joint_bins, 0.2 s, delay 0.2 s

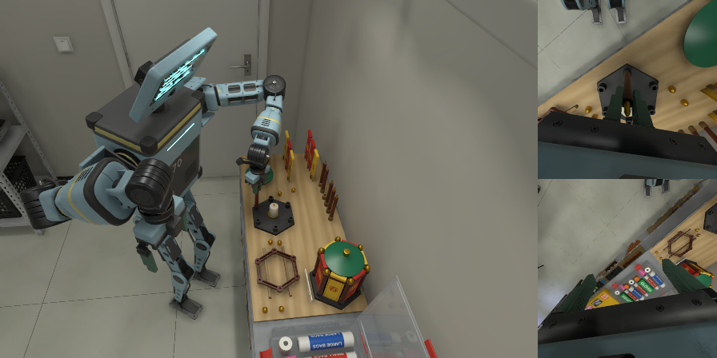R joints 165 52 -132 75 -58 115 -165, 379 -453 592, 0 0 -100, 0 100 0, 110. L joints 107 37 -117 123 85 -68 70, 338 153 162, -1 1 -100, 27 96 0, 16. Torso joints 516. Base. Camera 733 -779 1273, -24 65 -72, 92 39 4

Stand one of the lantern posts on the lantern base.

128 128 128 128 128 128 128 255 128 128 128 128 128 128 128 78 128 128 128 128
